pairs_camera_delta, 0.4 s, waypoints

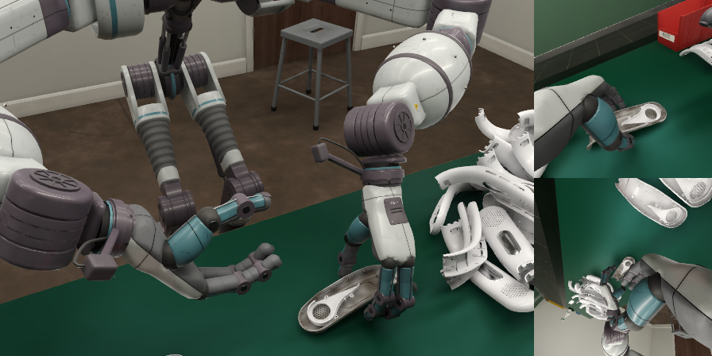R -8 70 641, 90 -33 29, 9 79 61, 75, tips 21 10 153, 30 105 155, 6 106 155. L 148 174 814, -25 82 52, -44 -57 69, 64, tips 21 -16 153, 30 -101 155, 6 -100 155. Camera 655, 1 -81 -58

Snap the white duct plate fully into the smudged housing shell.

R: position x=+0 y=+0 z=+0 grip=+1 thumb thumb_x=+0 thumb_y=+0 thumb_z=+0 index index_x=+0 index_y=+0 index_z=+0 middle middle_x=+0 middle_y=+0 middle_z=+0 | L: position x=+5 y=-17 z=-10 grip=+7 thumb thumb_x=+0 thumb_y=+4 thumb_z=+0 index index_x=+0 index_y=-4 index_z=+0 middle middle_x=+0 middle_y=-4 middle_z=+0
